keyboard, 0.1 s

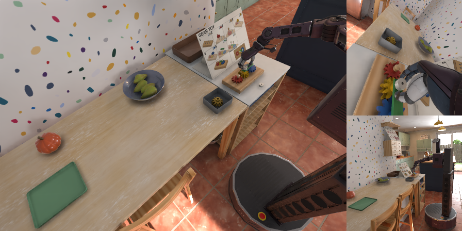R 362 711 847, 0 100 0, -97 0 -24, 31, tips 12 17 104, 20 61 105, 5 61 105, -9 34 55, -18 33 49. Base. Camera 809, -9 81 59, 99 11 0

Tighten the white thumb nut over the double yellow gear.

> a1 s1 q4 x8 thumb 0 1 0 index 0 -1 0 middle 0 -1 0
